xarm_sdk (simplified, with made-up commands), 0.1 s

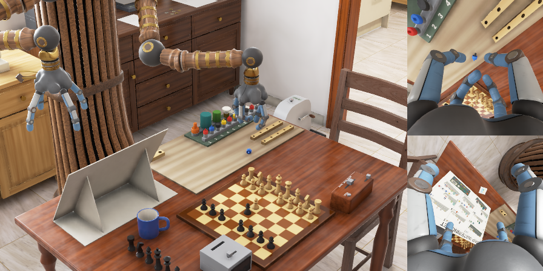R 450 -498 1089, 0 0 -100, 0 100 0, 195, tips 0 -110 179, 109 0 179, 0 109 179, -109 0 179. L 732 200 892, 0 0 -100, -4 100 0, 17, tips 0 42 179, 42 0 179, 0 5 151, -42 0 179. Base. Camera 2087 -1455 2042, -61 62 -49, 72 70 -1
right.set_servo_cartesian([450.3, -498.3, 1089.2, 179.9, -0.1, 180.0])
right.set_gripper_position(850)
right.move_thumb(0.0, -109.6, 178.9)
right.move_index(109.4, 0.0, 179.0)
right.move_middle(0.0, 109.4, 179.0)
right.move_ring(-109.4, 0.0, 179.0)
left.set_servo_cartesian([732.5, 200.4, 892.4, -179.9, -0.1, -177.7])
left.set_gripper_position(76)
left.move_thumb(0.0, 42.3, 179.3)
left.move_index(42.2, 0.1, 179.0)
left.move_middle(0.1, 5.4, 151.5)
left.move_ring(-42.0, 0.1, 179.0)
base.move(0.0, 0.0, 0.0)

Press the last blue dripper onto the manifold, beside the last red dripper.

right.set_servo_cartesian([450.2, -498.4, 1089.2, 180.0, -0.1, 180.0])
left.set_gripper_position(103)
left.move_thumb(0.0, 42.4, 179.3)
left.move_index(42.4, 0.1, 179.0)
left.move_middle(0.1, -1.6, 158.5)
left.move_ring(-42.4, 0.1, 179.2)
